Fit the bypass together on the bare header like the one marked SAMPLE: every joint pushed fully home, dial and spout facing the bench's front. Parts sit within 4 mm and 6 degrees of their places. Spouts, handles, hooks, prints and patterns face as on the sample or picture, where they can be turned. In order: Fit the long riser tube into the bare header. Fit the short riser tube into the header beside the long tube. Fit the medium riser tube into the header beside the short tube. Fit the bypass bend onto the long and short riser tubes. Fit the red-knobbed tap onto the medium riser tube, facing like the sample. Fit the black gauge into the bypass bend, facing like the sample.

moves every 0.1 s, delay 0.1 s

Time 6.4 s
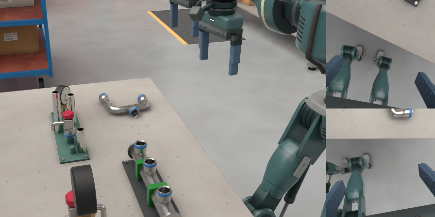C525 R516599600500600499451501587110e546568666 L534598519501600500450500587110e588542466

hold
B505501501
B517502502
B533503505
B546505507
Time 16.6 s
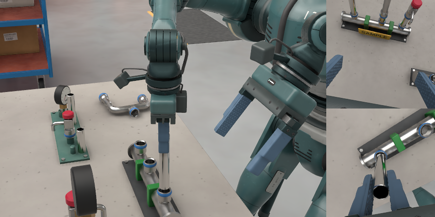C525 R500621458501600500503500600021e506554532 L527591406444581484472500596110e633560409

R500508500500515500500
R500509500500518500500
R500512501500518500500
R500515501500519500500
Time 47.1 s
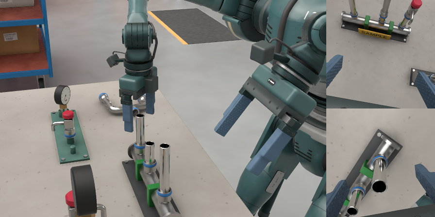C525 R486629510501600499544501590100e488553583 L527591406444581484472500596110e633560409

R496498543507512504500e506491528
R495513551508514505500
R495516552508515505500
R495517552508514505500
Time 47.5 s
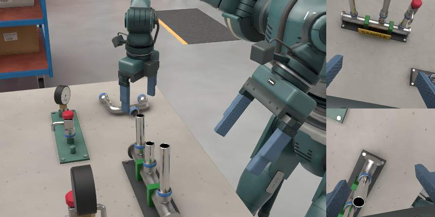C525 R484625526496600508557496582100e491550594 L527591406444581484472500596110e633561409

R496516552507514505500e505516535
R496516552507514506500e506522537
R495517551507514506500e508524537
R495516551507514507500e510528534
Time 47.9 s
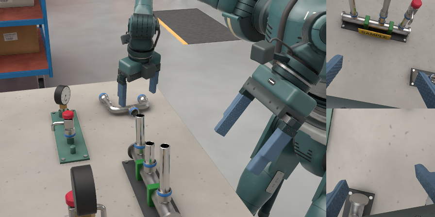C525 R482632549491598519574493567100e493556609 L527591406444581484472500596110e633561409

R495516551507514507500e514525536
R496516552507514508500
R496516550507513508500e518520530
R496513542506511507500e517518527
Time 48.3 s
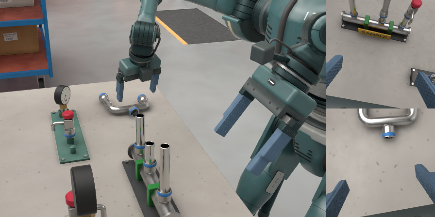C525 R480639568487595529585495552100e499566625 L527591406444581484472500596110e633561409

R497510532504508505500
R498505518503505503500
hold
R500500500
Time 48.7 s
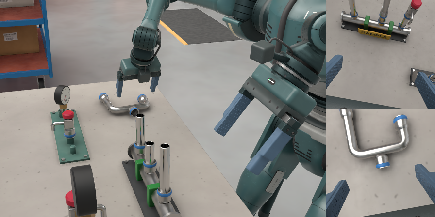C525 R479644585484591539592500538100e504572633 L527591406444581484472500596110e633560409

hold
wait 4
R499500499
hold
R500500500
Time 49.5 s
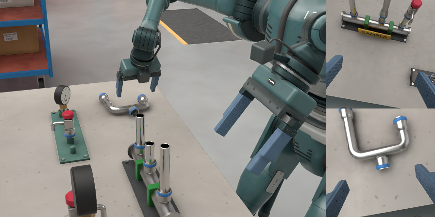C525 R479644585484591539592500538100e504571633 L527591406444581484472500596110e633560409

hold
R500503502501500501460
R498509505504500502460
R496517510508500503460
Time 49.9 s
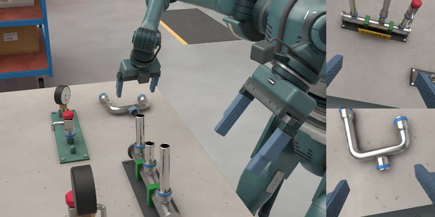C525 R479644585483590540592500538099e504572633 L527591406444581484472500596110e633560409

R495524514512500505460e488509486
R495529515514500506467
R495532513512500505500
R497531509508500503500e490515484
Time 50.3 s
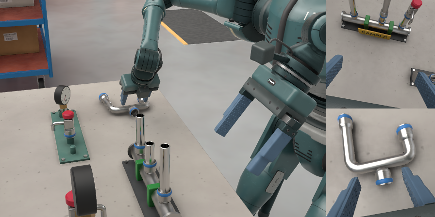C525 R477655591477580556592500538058e499575627 L527591406444581484472500596110e633561409

R499526505e495514492
R500518501e498511496
Re499504498
R500502500
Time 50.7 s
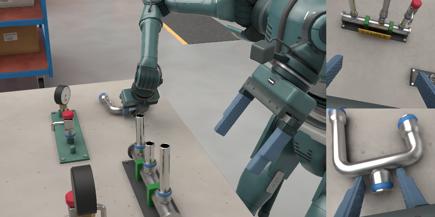C525 R476665593476577560592499538048e496580622 L527591406444581484472500596110e633561409

hold
hold
R500500500500500500460
R500499499500500501460
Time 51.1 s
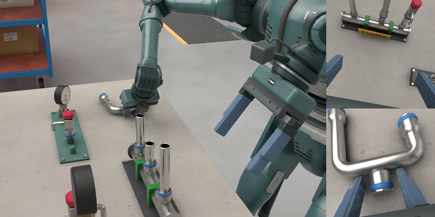C525 R476665593476577559592500538048e496580622 L527591406444581484472500596110e633560409

R500499500500500501460
R500500500500500500464
hold
hold
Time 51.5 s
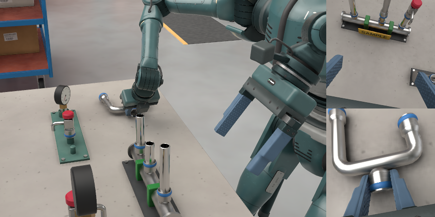C525 R476665593475577559593500538029e496580622 L527591406444581484472500596110e633560409

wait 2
R500488500
R500475498
R501463489497503504500
R504459478493506508500
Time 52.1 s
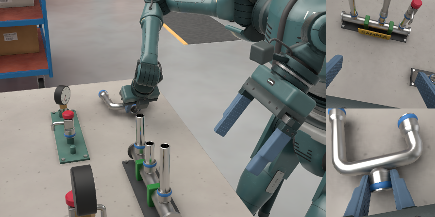C525 R476660593476577559592500538029e497579624 L527591406444581484472500596110e633560409

R506463465489509513500
R507470457487511516500
R508474452486511517500e485492474
R508474451485512517500e484489472
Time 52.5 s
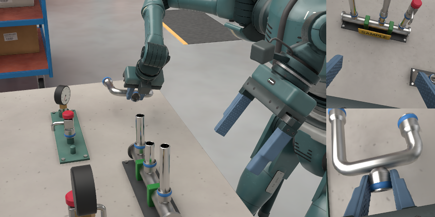C525 R478645579469581550595521525029e496575622 L527591406444581484472500596110e633560409

R507473452484512516500
R507472453484512515500e487487466
R508470455484511514500e490475463
R508467456484511513500e493464464
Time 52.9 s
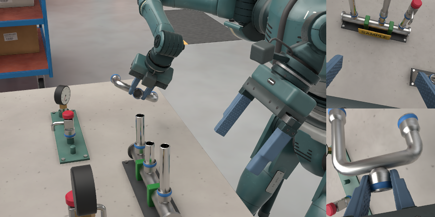C525 R482634558458583537589545500029e490571609 L527591406444581484472500596110e633560409

R507464458484511511500e498461466
R506463459484511510500e502460469
R506463461484510509500e505467473
R507462461484510509500e505473475
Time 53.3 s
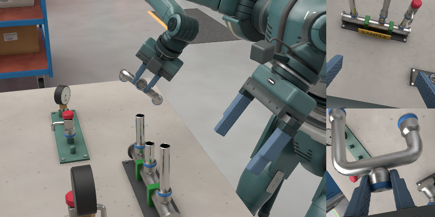C525 R485619540449583525578556474029e489555595 L527591406444581484472500596110e633560409

R507462460483510509500e509470474
R506462459483510509500e511470473
R507464458482510509500e510477472
R508468455481511508500e508484470
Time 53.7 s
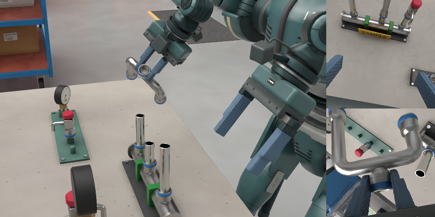C525 R488603523442580513565555448029e492543584 L527591406444581484472500596110e633561409

R508475451478511507500e508490468
R509482447476511506500e508494466
R510487445474511505500e508497465
R510490445473511505500
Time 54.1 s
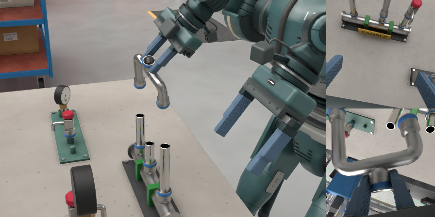C525 R491592502435576498549540423029e496538570 L527591406444581484472500596110e633561409

R510493445473511504500
R510498448475511504500
R507507461481508503500
R504514477488505502500
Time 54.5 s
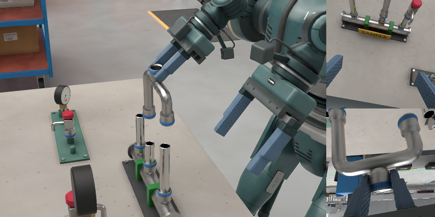C525 R496589479429568482533509406029e500539554 L527591406444581484472500596110e633561409

R501513491495502501500
R500507498
R500502500
hold
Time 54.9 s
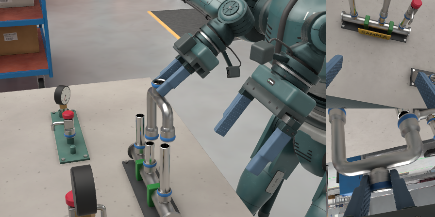C525 R496594473427564478529500404029e501542549 L527591406444581484472500596110e633561409

R500500501
hold
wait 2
R498502499
R496504498500501500500
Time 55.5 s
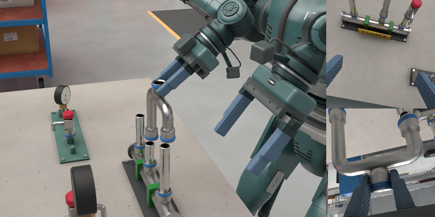C525 R496594473427564478529500404029e501543549 L527591406444581484472500596110e633561409

R496506499
R499507500
R500508500
R500509500
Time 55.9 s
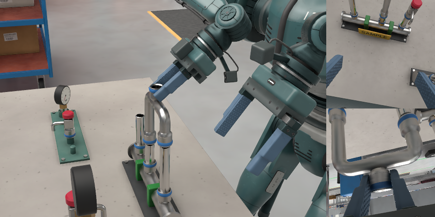C525 R495597473427565479528500404029e500544548 L527591406444581484472500596110e633561409

R500510500
R500513501
R499517501
R498520501
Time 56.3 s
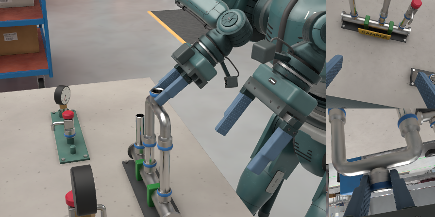C525 R495599472426564479528501404029e500545547 L528591406443581484472500596110e633561409

R498519502
hold
hold
R498521503498500495500
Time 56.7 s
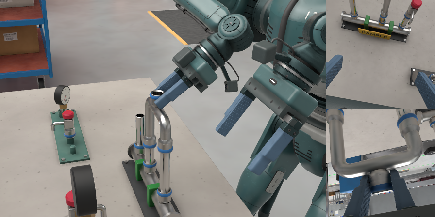C525 R495600472425562478528501404030e500546546 L528591406443581484472500596110e633561409

R498525503495500494500
R498528503495500494500e492511506
R499528502496500494500
R499524501
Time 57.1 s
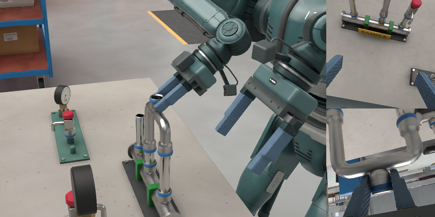C525 R495603473425562476528497404030e499547547 L528591406443581484472500596110e633561409

hold
hold
R499521501501499495500
R499518500504499496500
R500511500502500498500
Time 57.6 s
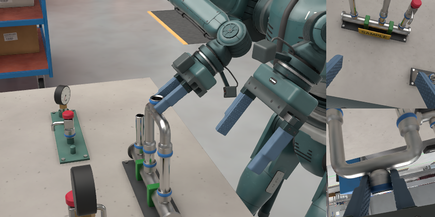C525 R495603473424561477528498404030e499547547 L528591406443581484472500596110e633561409

R500503500498500499500
R500501500
R500501500498500499500
R500501500
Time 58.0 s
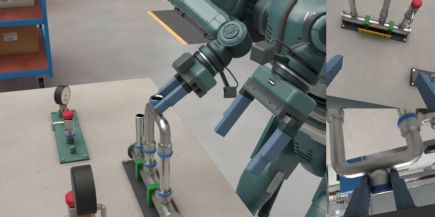C525 R495603473424561477528499404030e500547546 L527591406444581484472500596110e633561409

hold
R500500500500500500500
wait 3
R500500500500500500521
hold
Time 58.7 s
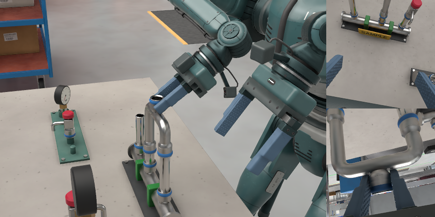C525 R495603473424561477528499404029e500547546 L527591406444581484472500596110e633561409

hold
hold
R500500500
R503492501498500499500
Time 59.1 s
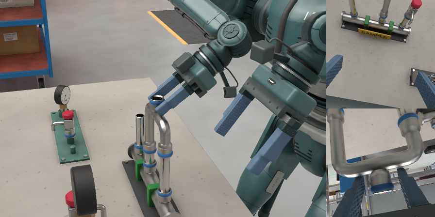C525 R495603473424561477528499404050e500547546 L527591406444581484472500596110e633561409

R506480502
R507468507499500498500
R504462513501500497500
R490479522502501493500
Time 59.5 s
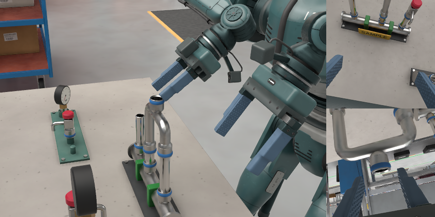C525 R497593475425562476528497404050e500543549 L527591406444581484472500596110e633561409

R474504530502501490500
R465520533503501488500
R464524533503501487500
R465524532503501488500e486517543
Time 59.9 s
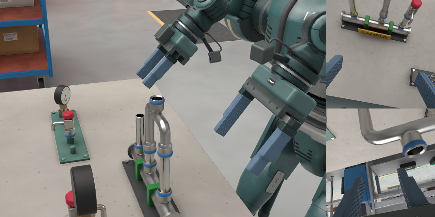C525 R487595487435573480526496404050e494544564 L527591406444581484472500596110e633561409

R465525532503501488500e490516541
R464524532503501488500
R464524532503501488500
R465524533504501488500
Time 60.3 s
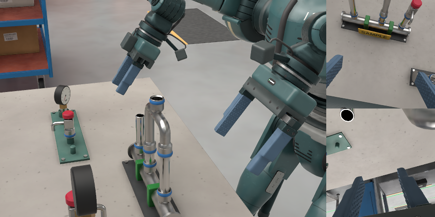C525 R472605501449585484524496403050e489552582 L527591406444581484472500596110e633561409

R465523533504502488500
R465523532503502488500
R465523532503501488500
R465523532503501488500
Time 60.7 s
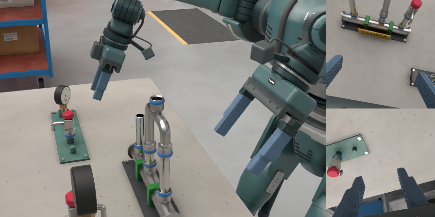C525 R456615515465593489521496402050e488560594 L527591406444581484472500596110e633561409

R465523532504501488500e500510508
R465523532504501488500
R466522531503501488500
R466522532503501488500
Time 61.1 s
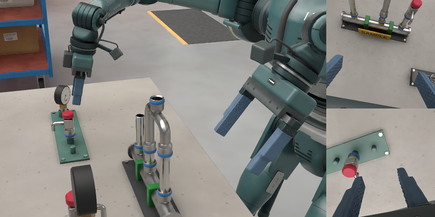C525 R441625529482598494519498402050e487565597 L527591406444581484472500596110e633561409

R466521531504501489500
R470518526503501491500
R478514519502501493500
R487508511
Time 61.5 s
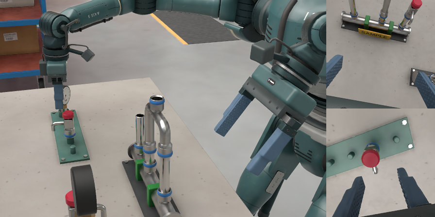C525 R428634541498600499518499402050e486571592 L527591406444581484472500596110e633561409

R495503505501500499500
hold
hold
R506502501500501500500
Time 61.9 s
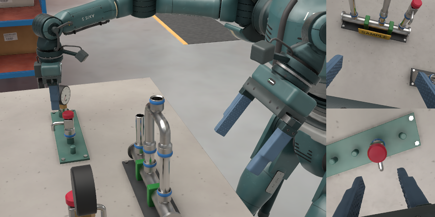C525 R426635543500600500518500402050e485573589 L527591406444581484472500596110e633561409

R512505502500503500500
R517511502500503501500
R518516502500503501500
R512522502500502500500
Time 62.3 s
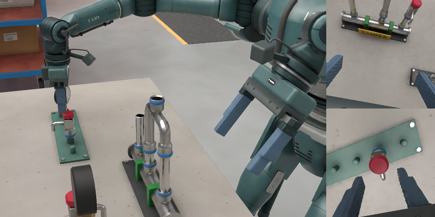C525 R432638544499600500514500401050e486573594 L527591406444581484472500596110e633561409

R505525501
R501522500500501499500
R500516499
R500508499500500500500
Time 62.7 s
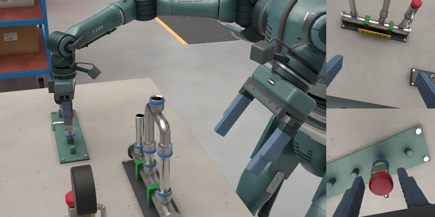C525 R434648544500600500512500401050e486577596 L527591406444581484472500596110e633561409

hold
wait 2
R500500500500500500460
R500500500500500500460
R500500500500500500460
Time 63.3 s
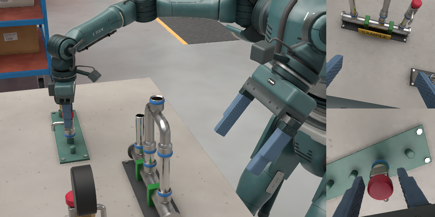C525 R434649544500600500512500401049e486578595 L527591406444581484472500596110e633561409

R500500500500500500460
hold
hold
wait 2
R500487500
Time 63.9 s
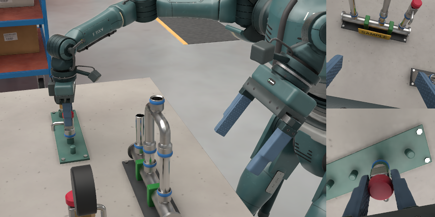C525 R434649544500600500512500401031e486578595 L527591406444581484472500596110e633561409

R501474500500498500500
R507465497500489500500
R514465494500479500500e502481507
R518473491500471500500
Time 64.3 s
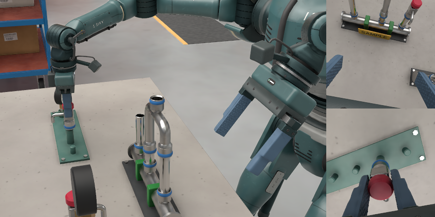C525 R435640543500600500519500402031e486574597 L527591406444581484472500596110e633561409

R521483490500467500500
R522488490500466500500
R522488489500465500500
R522486489500465500500
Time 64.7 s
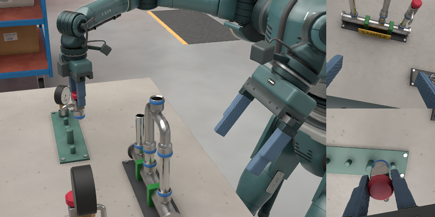C525 R444632539500600500560500420031e487569600 L527591406444581484472500596110e633561409

R522486489500466500500
R522485489500466499500
R522484489500465499500
R522482489500465500500
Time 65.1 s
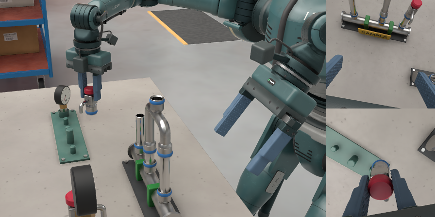C525 R452627535499600500589501454031e488567601 L527591406444581484472500596110e633561409

R522481490500465500500e501489498
R522482490500466499500
R522484489500466499500
R522486489500465500500
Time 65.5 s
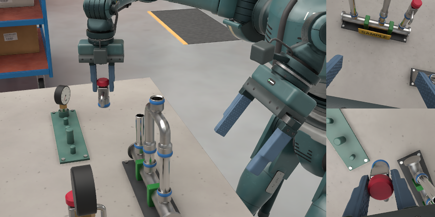C525 R462618530500600500599500510031e488564600 L527591406444581484472500596110e633561409

R522487489500465500500
R522489490500466500500
R522492490500466500500
R522494489500465500500
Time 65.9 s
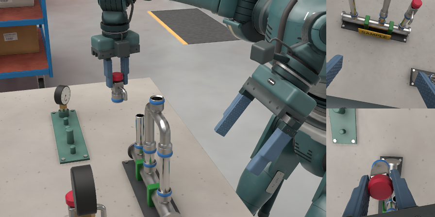C525 R472613525500600500582500558031e488562598 L527591406444581484472500596110e633561409

R522495489500465499500
R522496489500465499500e499496491
R522497490500467500500e499496490
R518497491500473500500e499498492
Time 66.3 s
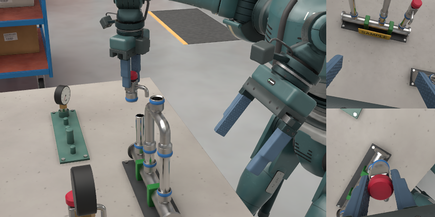C525 R481610521500600500542500591031e487561595 L527591406444581484472500596110e633561409

R512498494500480500500e499500493
R506501497500489499500e500499497
R502503499e500500499
R500502500500500500500
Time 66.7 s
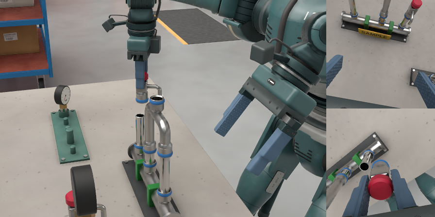C525 R487610518500600500513500599031e487561593 L527591406444581484472500596110e633561409

hold
hold
R499500494
R499501488500499501500
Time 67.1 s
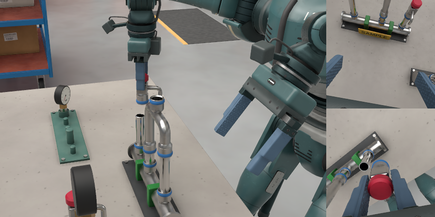C525 R487611518500600500512500599031e487561593 L527591406444581484472500596110e633561409

R498502483
R498502482499499501500
R498504486
R499505491
